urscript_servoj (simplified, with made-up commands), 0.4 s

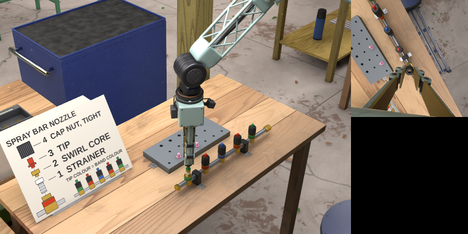R joints -20 55 80 0 46 -168, 894 321 158, 0 0 -100, -15 99 0, 28. Torso joints 249. Base. Camera 890 1667 1248, 3 -82 -57, -100 -4 0
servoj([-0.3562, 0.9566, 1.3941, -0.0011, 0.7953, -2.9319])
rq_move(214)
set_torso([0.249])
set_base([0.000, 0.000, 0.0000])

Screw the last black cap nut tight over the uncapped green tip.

servoj([-0.3573, 0.9814, 1.4049, -0.0052, 0.7520, -2.9275])
rq_move(226)
